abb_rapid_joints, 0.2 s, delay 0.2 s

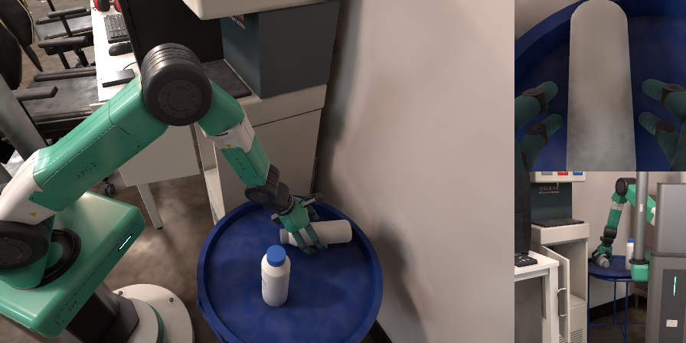R joints -41 52 107 33 -15 70, 542 367 155, 50 24 -83, 45 -89 0, 80, tips 18 -48 147, 18 48 147, -18 48 147, -18 -48 147. Torso joints 510. Camera 593 -137 850, -28 67 -68, 93 37 -2
MoveAbsJ [-40.5,52.4,107.3,32.7,-14.6,69.7], vmax, fine, tool0;
g_MoveTo 80.0;
Set_thumb [18.4,-48.1,146.8];
Set_index [18.4,47.9,146.6];
Set_middle [-18.4,47.9,146.7];
Set_ring [-18.4,-47.8,146.9];
Set_torso [509.9];

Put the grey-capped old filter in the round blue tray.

MoveAbsJ [-40.4,52.5,107.1,32.3,-14.7,70.1], vmax, fine, tool0;
g_MoveTo 57.8;
Set_thumb [18.4,-36.1,146.8];
Set_index [18.4,36.0,146.6];
Set_middle [-18.4,35.9,146.7];
Set_ring [-18.4,-36.7,146.9];
